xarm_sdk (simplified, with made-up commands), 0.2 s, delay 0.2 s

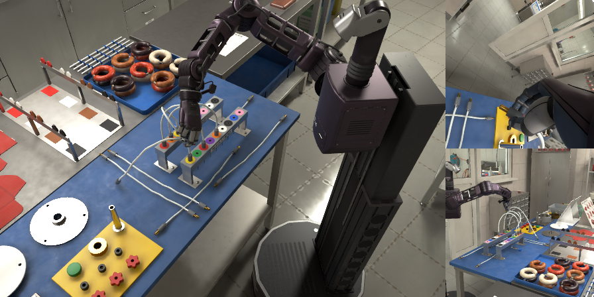R 516 16 268, 35 13 -93, -24 97 5, 10, tips 13 29 104, 19 51 105, 6 52 105, -8 36 47, -18 35 43. Base. Camera 475 811 1077, -5 -68 -73, -100 8 0
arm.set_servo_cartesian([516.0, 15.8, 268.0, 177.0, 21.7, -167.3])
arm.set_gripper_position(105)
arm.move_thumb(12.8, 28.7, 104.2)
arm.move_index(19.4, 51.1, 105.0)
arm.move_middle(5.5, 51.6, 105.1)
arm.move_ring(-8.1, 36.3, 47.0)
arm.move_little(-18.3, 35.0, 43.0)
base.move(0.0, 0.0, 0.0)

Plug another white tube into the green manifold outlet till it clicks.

arm.set_servo_cartesian([517.6, 15.4, 268.9, 177.1, 21.9, -167.5])
arm.set_gripper_position(0)
arm.move_thumb(15.3, 51.7, 94.1)
arm.move_index(17.6, 38.6, 100.2)
arm.move_middle(4.4, 40.3, 100.0)
arm.move_ring(-8.2, 36.5, 46.9)
arm.move_little(-18.0, 35.1, 43.1)
base.move(0.0, -0.2, 0.0)
